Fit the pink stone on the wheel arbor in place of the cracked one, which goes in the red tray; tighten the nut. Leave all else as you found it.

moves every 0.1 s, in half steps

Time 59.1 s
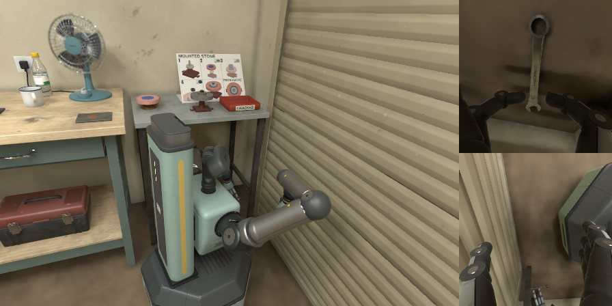C527 R580726494500600500407500463126t500425645i523574647m500574647r477574647e579634421 L520817671519598507448504585026t500523629i523397629m500479630r477398629e455702630

L529518514
L524514512502500499500
L513508506
L505500502
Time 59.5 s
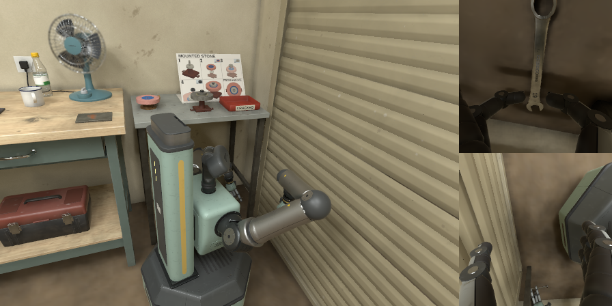C527 R580726494500600500407500463126t500425645i523574647m500574647r477574647e579634421 L525820673520598507448504585026t500523629i523397629m500479630r477398629e462705629

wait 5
L498498501
hold
hold
hold
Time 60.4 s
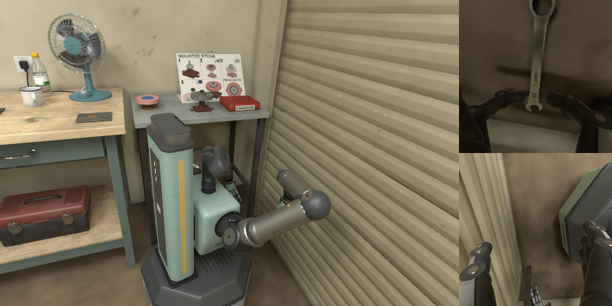C527 R580726494500600500407500463126t500425645i523574647m500574647r477574647e579634421 L524820673520598507448504585026t500523629i523397629m500479630r477398629e462705629

L499508498
L502520499
L504524499500502500500
L504522500
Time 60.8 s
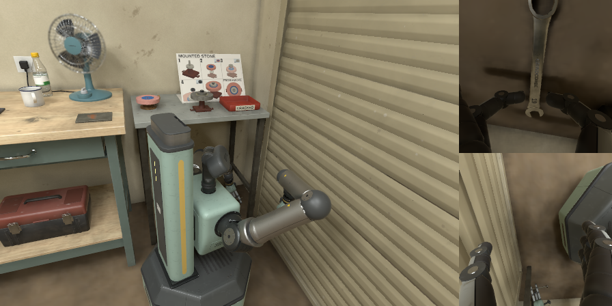C527 R580726494500600500407500463126t500425645i523574647m500574647r477574647e579634421 L525825673520598507448504585026t500523629i523397629m500479630r477398629e464707629

L504520499
L504518500
L504514500
L503510501
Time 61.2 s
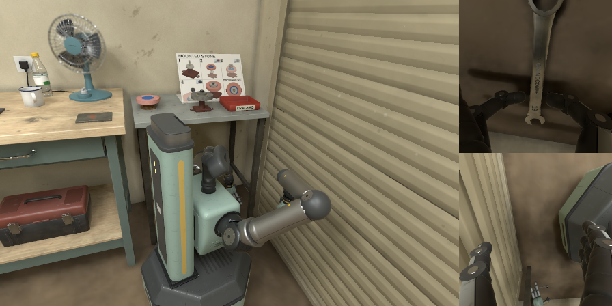C527 R580726494500600500407500463126t500425645i523574647m500574647r477574647e579634421 L526828673520598507448504585026t500523629i523397629m500479630r477398629e466710628

L500506500
hold
hold
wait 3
L501500502
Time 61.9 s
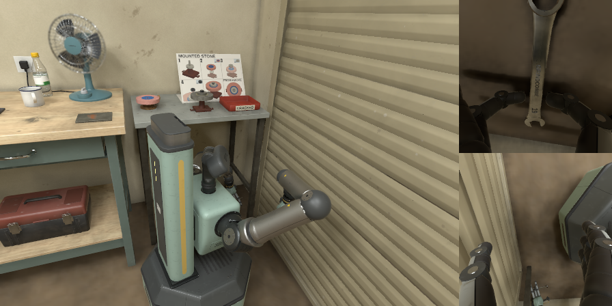C527 R580726494500600500407500463126t500425645i523574647m500574647r477574647e579634421 L526830673520598507448504585026t500523629i523397629m500479630r477398629e467711628

L501504502
L500504500
L499504498
L499504498
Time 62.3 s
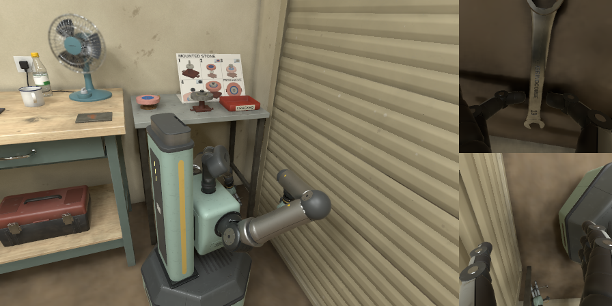C527 R580726494500600500407500463126t500425645i523574647m500574647r477574647e579634421 L526831673520598507448504585026t500523629i523397629m500479630r477398629e468712628

L500506500
L500506500e510500498
L499506498
L500498500
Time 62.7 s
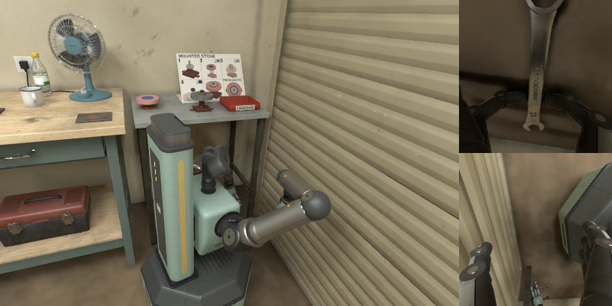C527 R580726494500600500407500463126t500425645i523574647m500574647r477574647e579634421 L526832673520598508448504585025t500522628i523397629m500479630r477398629e469712628

L499498498
hold
Lt500501502
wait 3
Lt500497500m500503500
L501500497t500496500m500505500
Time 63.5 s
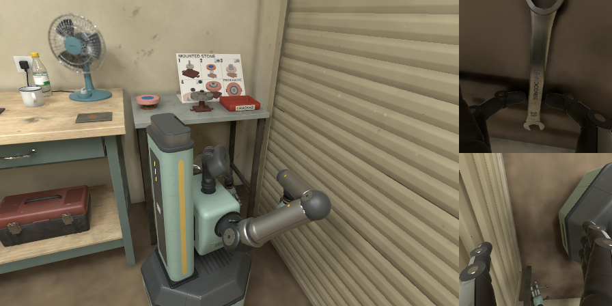C527 R580726494500600500407500463126t500425645i523574647m500574647r477574647e579634421 L526831673520598507448504585026t500522629i523397629m500479630r477398629e469712628

Lt500496500
L501500497t500496500m500505500
Lm500505500
Lt500497500m500500501
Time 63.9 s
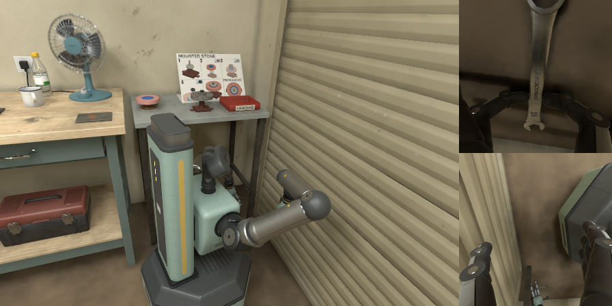C527 R580726494500600500407500463126t500425645i523574647m500574647r477574647e579634421 L526832673520598507448504585017t500519629i523397629m500484630r477398629e469712628

Lt500497500m500498500
Lt500501500m500502499
L499502498t500499499i500503503m500506497r500501501
Li500506505r500503503
L499502498t500498499i500506505m500505498r500504503
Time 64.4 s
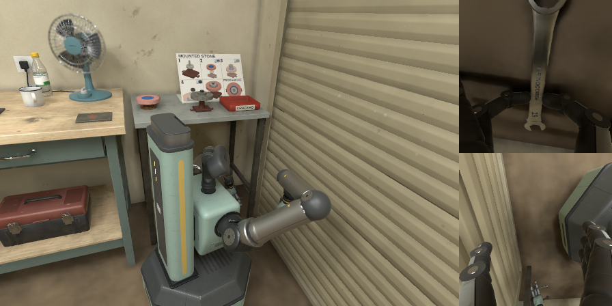C527 R580726494500600500407500463126t500425645i523574647m500574647r477574647e579634421 L526832673520598507448504585014t500518628i523399631m500487630r477399630e469712628

Li500506505r500505504
L499504498i500506505m500504499r500505504
hold
Lr500504503
Li500506505r500505503
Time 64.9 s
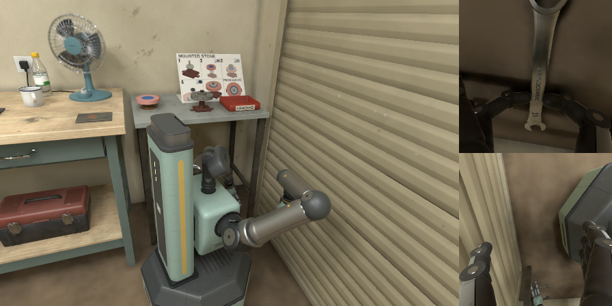C527 R580726494500600500407500463126t500425645i523574647m500574647r477574647e579634421 L526832673520598507448505585014t500518628i523400631m500487630r477405635e469712628

hold
Lr500503502
hold
hold
L500494500r500502502
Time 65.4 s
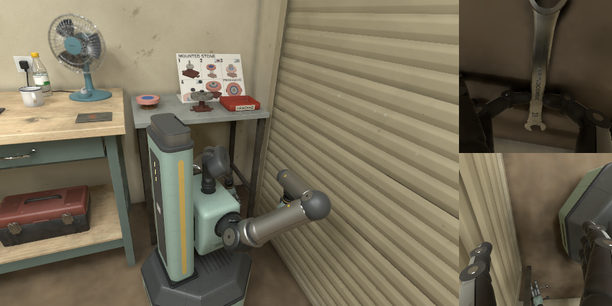C527 R580726494500600500407500463126t500425645i523574647m500574647r477574647e579634421 L526832673520598506448505585014t500518628i523400632m500487630r477410638e469712628

L497490499503500501500
L492486497t500496499
L489484494m500505498r500502501
L485484491t500495498i500503503m500506497r500504502
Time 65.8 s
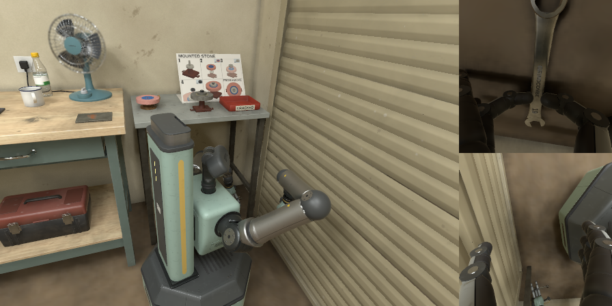C527 R580725494500600500407500463126t500425645i523574647m500574647r477574647e579634421 L525830672520598507448504585009t500516628i523405636m500490629r477411640e466710629

L483484490t500497499i500504503m500505498r500505503
L482486488t500497500i500504503m500504499r500507504
L485488491t500499502i500491492m500499503r500483488
Lt500497502i500489491m500501503
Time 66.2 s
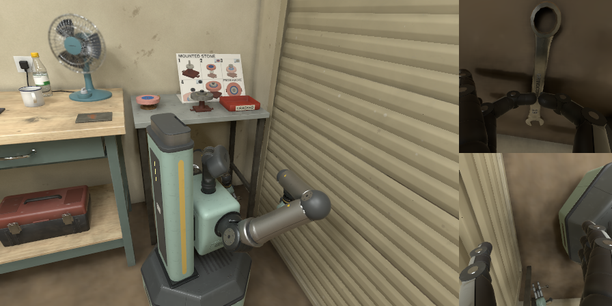C527 R580725494500600500407500463126t500425645i523574647m500574647r477574647e579634421 L521827670520598508448504585002t500513628i523407637m500494628r477413641e460707629

L497496499t500496501m500502502
Lt500495501
Lt500499500m500497500
L495496498497500503500t500504500m500493500
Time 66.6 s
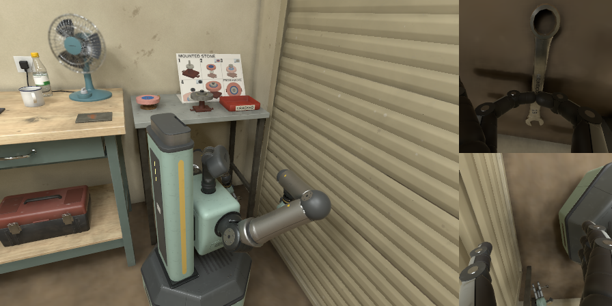C527 R580725494500600500407500463126t500425645i523574647m500574647r477574647e579634421 L520827670520598507448504585000t500510629i523398629m500493631r477398629e460707629

L488496492495500509500t500508500m500491500
L482496488493500514500t500509500m500490500
L478496487491500516500
L478496487493500516500
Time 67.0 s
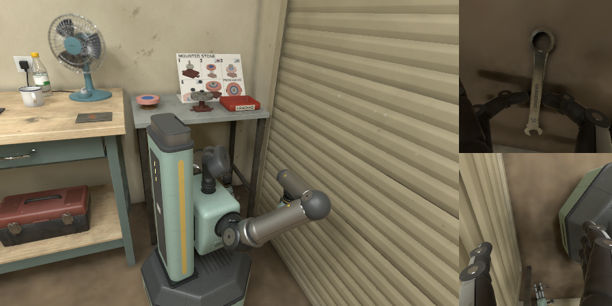C527 R580726494500600500407500463126t500425645i523574647m500574647r477574647e579634421 L516827667510600502448503585018t500518629i523397629m500483631r477398629e463707629

L480496487493500514500
L480498487492500512500
L480502489495500509500e504512499
L483506490
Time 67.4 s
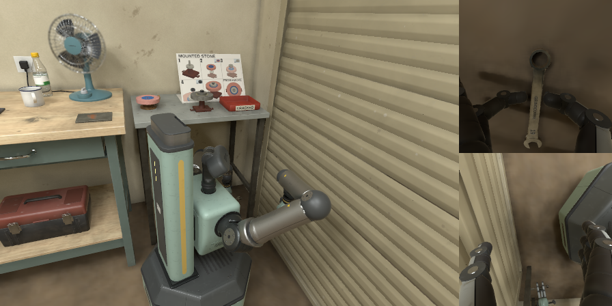C527 R580726494500600500407500463126t500425645i523574647m500574647r477574647e579634421 L512827665502600498448503585020t500519629i523397629m500482631r477398629e465708629

L484510491
L488508492
L485508491
L480506489
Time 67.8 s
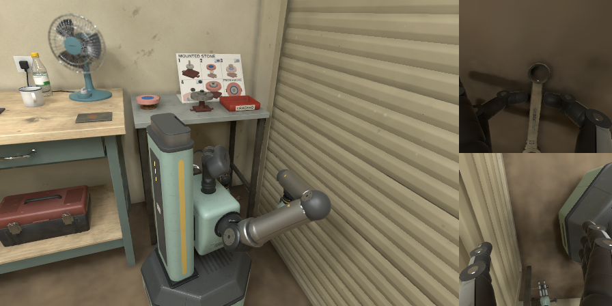C527 R580725494500600500407500463126t500425645i523574647m500574647r477574647e579634421 L509829663502600498448503585020t500519629i523397629m500482631r477398629e462709629

L477504486
L474500484
L474498483
L474496483
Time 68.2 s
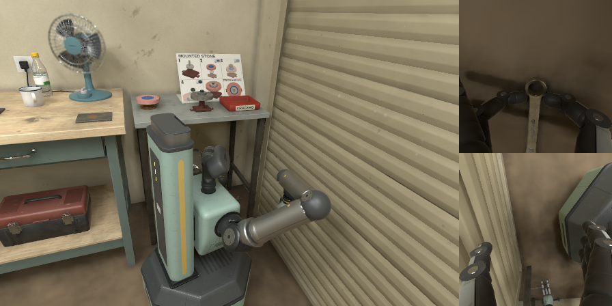C527 R580725494500600500407500463126t500425645i523574647m500574647r477574647e579634421 L503830659502600498448503585021t500519629i523397629m500482631r477397629e456708629

L474498483
L472498483
L472498483m500501500
L472498483t500501500
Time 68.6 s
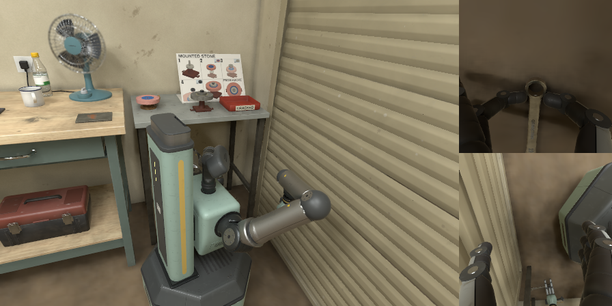C527 R580726494500600500407500463126t500425645i523574647m500574647r477574647e579634421 L498830656502600498448503585021t500519629i523397629m500481631r477398629e449707629

L472498483
L474498484
L477498486
L485498489
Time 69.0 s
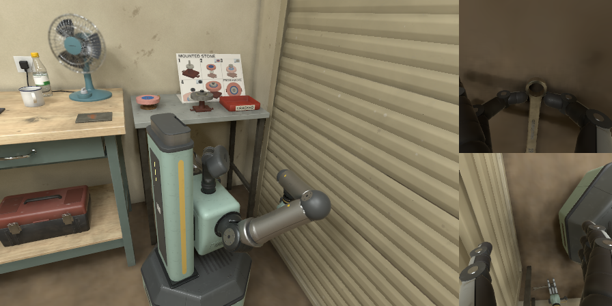C527 R580726494500600500407500463126t500425645i523574647m500574647r477574647e579634421 L491830652502600498448503585021t500520629i523397629m500482631r477398629e443706628

hold
L507496506
L520492513m500499500
L532484520t500502500m500497500
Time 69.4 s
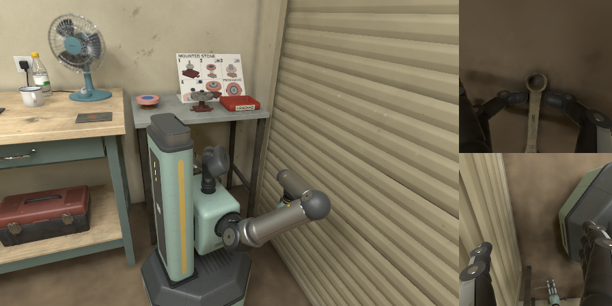C527 R580726494500600500407500463126t500425645i523574647m500574647r477574647e579634421 L494829654502600497448503585021t500520629i523397629m500482631r477397629e444706628

L539478523
L542476524t500502500
L543478526e545492505
L543482526e550496506
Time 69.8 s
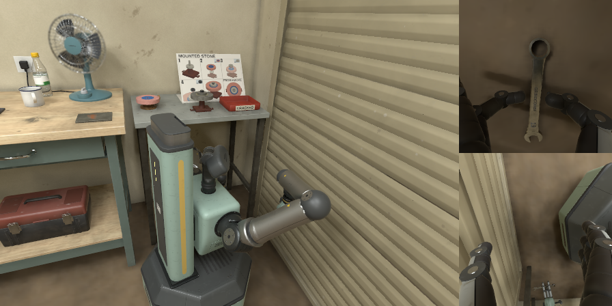C527 R580725494500600500407500463126t500425645i523574647m500574647r477574647e579634421 L503825659502600497448503585026t500522629i523397629m500479631r477397629e452705629

L543488526
L538494524
L530494520
L520496511
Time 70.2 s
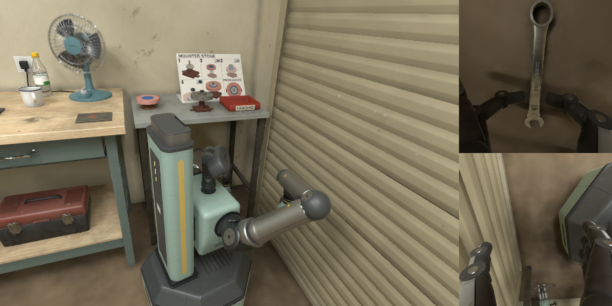C527 R580726494500600500407500463126t500425645i523574647m500574647r477574647e579634421 L510824664502600497448503585026t500522629i523397629m500479631r477397629e461706629

hold
hold
L501506502501500502500
L501516502
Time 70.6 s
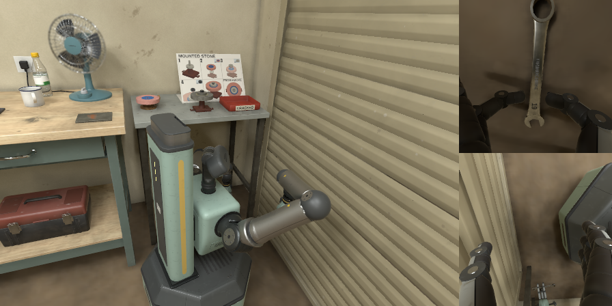C527 R580725494500600500407500463126t500425645i523574647m500574647r477574647e579634421 L512825664501600497448503585026t500522629i523397629m500479631r477397629e463707629

L500518500503498501500
L498514501
L502512499
L502510499
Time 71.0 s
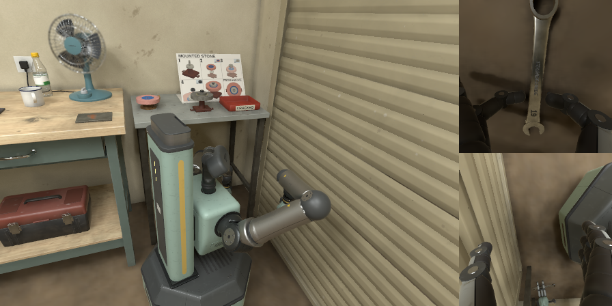C527 R580725494500600500407500463126t500425645i523574647m500574647r477574647e579634421 L511829664501600498447502585026t500522629i523397629m500479631r477397629e465709629

L500504500
hold
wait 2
L500500500
L500504500
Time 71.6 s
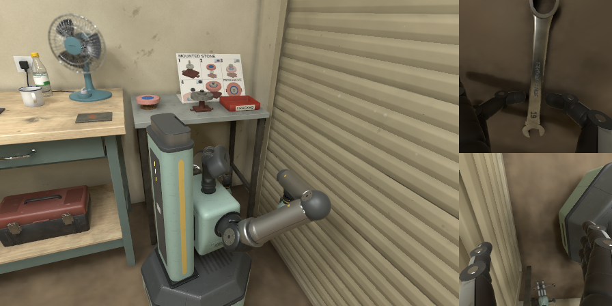C527 R580726494500600500407500463126t500425645i523574647m500574647r477574647e579634421 L511830664501600498447502585026t500522629i523397629m500479631r477397629e465710629

L500506500
L500506500
L500506500
L500506500
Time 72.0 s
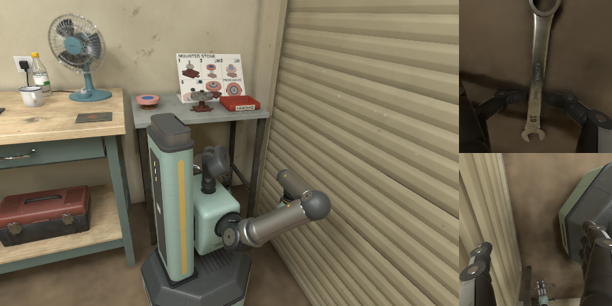C527 R580726494500600500407500463126t500425645i523574647m500574647r477574647e579634421 L511831664501600498447502585026t500522629i523397629m500479631r477397629e466711628

L500504500
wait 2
Lt500496501m500503501
Lt500495501m500505501
Lm500505500
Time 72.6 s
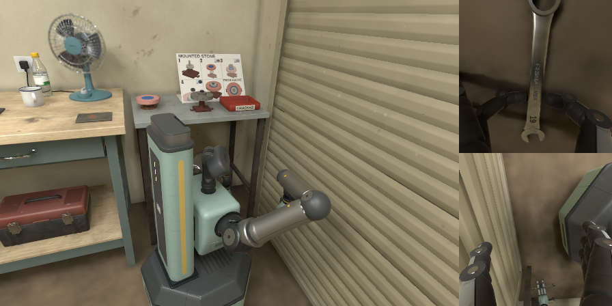C527 R580726494500600500407500463126t500425645i523574647m500574647r477574647e579634421 L511832665501600499447502585023t500521629i523397629m500480631r477397629e467711628

Lt500496500m500505500
Lm500505500
Lt500497500m500499500
Lt500497500m500499500
Lt500496500
hold
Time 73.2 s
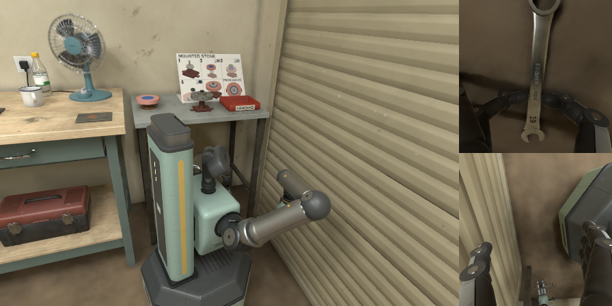C527 R580726494500600500407500463126t500425645i523574647m500574647r477574647e579634421 L511832665501600499447502585016t500516629i523397629m500483630r477397629e467711628

L500504496t500496500
Lt500500499m500502499
Lt500499499i500502502m500505498r500502502
Lt500497498i500506505m500508496r500506505
Li500508507m500507497
Lt500496499r500506505
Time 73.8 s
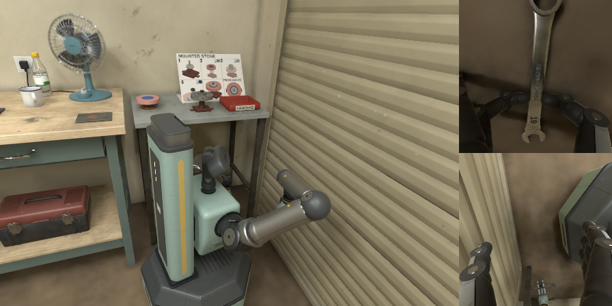C527 R580726494500600500407500463126t500425645i523574647m500574647r477574647e579634421 L512832665501600498447502585014t500517628i523401632m500486629r477400632e467711628

Lt500497500i500506505m500502500r500506505
Lr500506505
hold
Li500504503m500503499r500504503
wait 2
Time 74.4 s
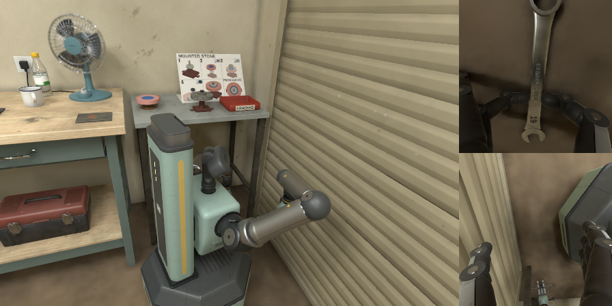C527 R580726494500600500407500463126t500425645i523574647m500574647r477574647e579634421 L512832664502600498447503585014t500516628i523403634m500485630r477403634e466711628

L498496501
L498492501
L498488501503500503500t500497499i500501501m500504499
L498484501
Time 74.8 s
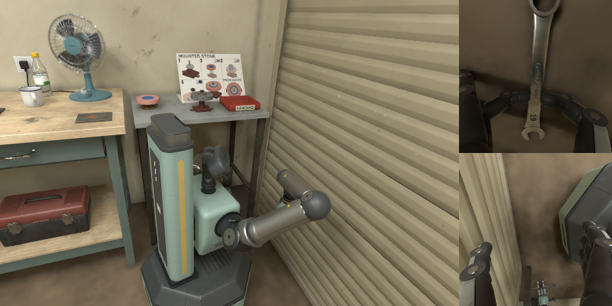C527 R580726494500600500407500463126t500425645i523574647m500574647r477574647e579634421 L512831664501600498447503585013t500515629i523407637m500485630r477407637e466711629

L498480501t500496498m500506498
L500478500t500496498i500501501m500506497r500499500
L502478499t500496499i500503502m500505498r500501500
L502482499t500500502i500491492m500500503r500489491
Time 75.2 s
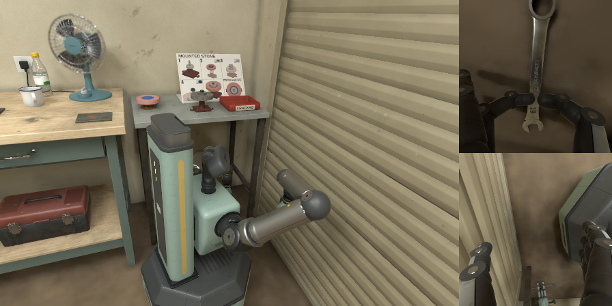C527 R580725494500600500407500463126t500425645i523574647m500574647r477574647e579634421 L511827664501600499447502585003t500512627i523407637m500492628r477408638e464708629

Lt500498502m500501503
Lt500497501m500502502
Lt500501501m500499501
Lt500505500m500493500
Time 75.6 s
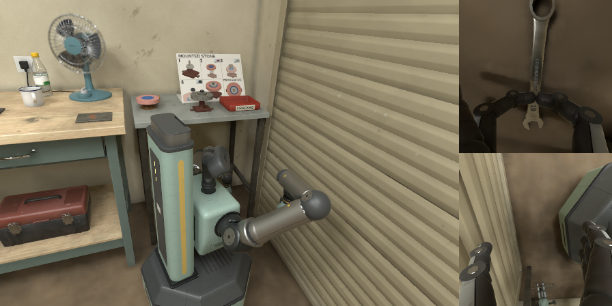C527 R580725494500600500407500463126t500425645i523574647m500574647r477574647e579634421 L512826664501600499447502585000t500510629i523398629m500493631r477398630e464708629

Lt500509500m500490500
Lt500511500m500488500
L500496500
hold
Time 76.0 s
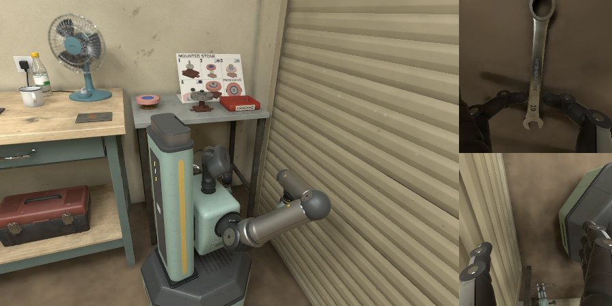C527 R580726494500600500407500463126t500425645i523574647m500574647r477574647e579634421 L512826664501600499447502585022t500520629i523397629m500481631r477398629e464708629

hold
hold
hold
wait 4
L499502498
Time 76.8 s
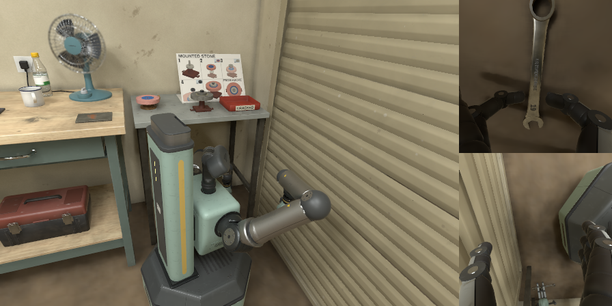C527 R580726494500600500407500463126t500425645i523574647m500574647r477574647e579634421 L512826664501600499447502585026t500522629i523397629m500479631r477398629e464708629

L499510498
L501516497503500501500
L500514496
L499510498
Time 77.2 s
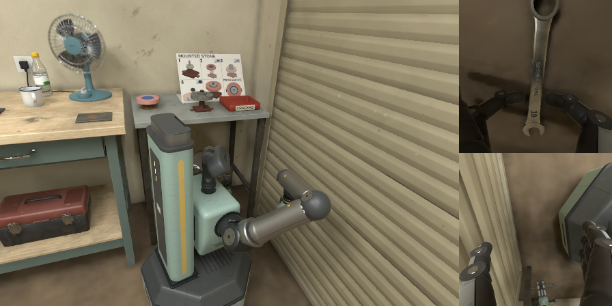C527 R580726494500600500407500463126t500425645i523574647m500574647r477574647e579634421 L511829664500600500447500585026t500522629i523397629m500479631r477398629e465709629

L500508500
L502508499
L499508498
hold
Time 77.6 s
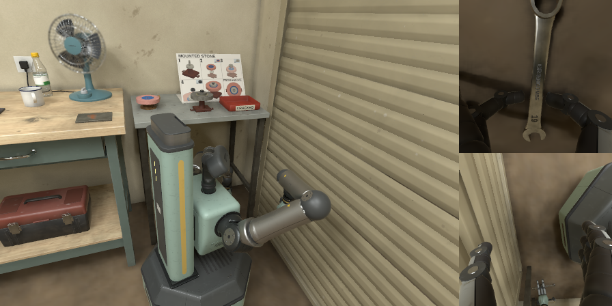C527 R580726494500600500407500463126t500425645i523574647m500574647r477574647e579634421 L512831664500600499447501585026t500522629i523397629m500479631r477398629e466711628

hold
L500498500
hold
Lt500498500m500501500
Lt500495500m500504500
Lt500494500m500505500
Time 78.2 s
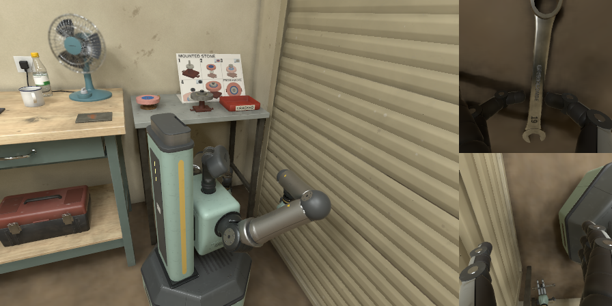C527 R580726494500600500407500463126t500425645i523574647m500574647r477574647e579634421 L512832664500600500447501585024t500521629i523397629m500480631r477398629e466711628

Lm500505500
Lm500505500
Lt500503500m500505500
Lm500502500
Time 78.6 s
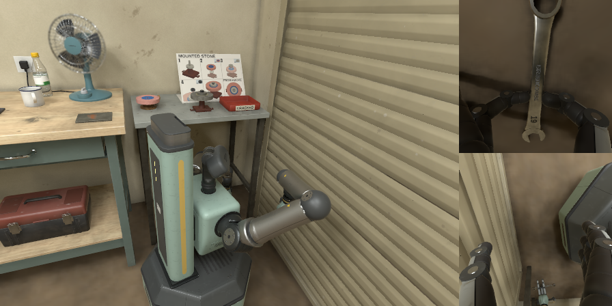C527 R580726494500600500407500463126t500425645i523574647m500574647r477574647e579634421 L512831664500600500447501585015t500518629i523397629m500485631r477398629e466711628

Lt500498498i500501502m500504497r500501500
Li500504503m500504497r500502502
Lt500496499i500506505m500505498r500503503
Li500503503r500506505
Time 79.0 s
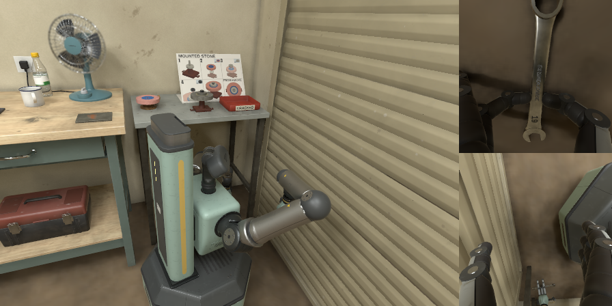C527 R580725494500600500407500463126t500425645i523574647m500574647r477574647e579634421 L512831664500600500447501585013t500518628i523403634m500487630r477400632e466711628

Lr500503502
Lt500497499i500499499r500502501
Lm500504498r500503502
hold
L500498500
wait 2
L500496500
hold
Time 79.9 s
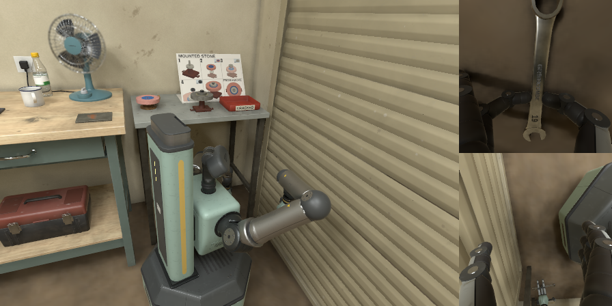C527 R580726494500600500407500463126t500425645i523574647m500574647r477574647e579634421 L512831664500600499447501585013t500518629i523404635m500488630r477404634e466711628

Lt500496498i500499499m500505497r500503502
L500496500
L500494500t500495498i500500499m500507497r500504503
L498494501t500494497m500508496r500505503
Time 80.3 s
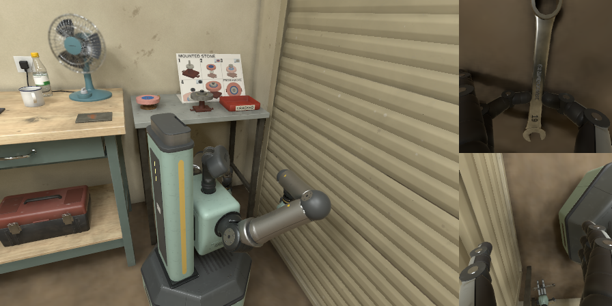C527 R580726494500600500407500463126t500425645i523574647m500574647r477574647e579634421 L512831664500600499447501585013t500517629i523406636m500487630r477406636e466711629

L498494501i500499500m500509496r500505504
L500492500t500493497i500499499m500510495r500505503
L500492500t500492496m500511494r500505503
L500492500i500502502m500512493r500505503
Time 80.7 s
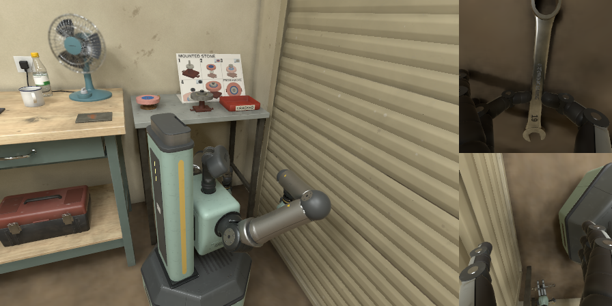C527 R580726494500600500407500463126t500425645i523574647m500574647r477574647e579634421 L511830664500600499447501585012t500517629i523406636m500487631r477411639e465710629

Lt500491495i500505504m500513492r500505503
hold
L502496499t500490494i500502501m500515491r500505503
hold
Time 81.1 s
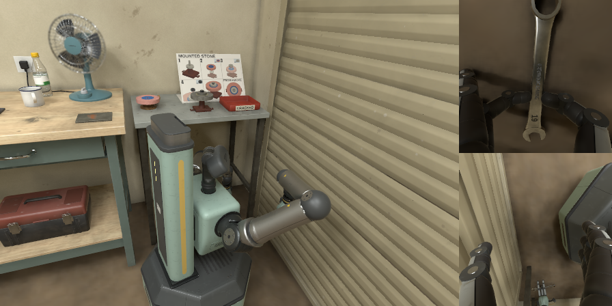C527 R580725494500600500407500463126t500425645i523574647m500574647r477574647e579634421 L511829664500600499447501585012t500517629i523410640m500487631r477413641e465710629

Lt500489493m500516490r500506503
hold
Li500498499m500517490r500507503
L498496501
L498494501
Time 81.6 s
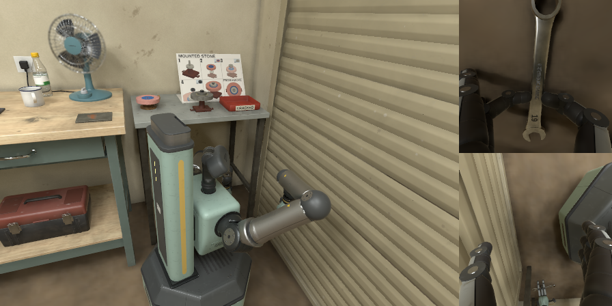C527 R580726494500600500407500463126t500425645i523574647m500574647r477574647e579634421 L512829664501600499447501585012t500517629i523412641m500487631r477418642e465710629

hold
L500494500
L500492500
hold
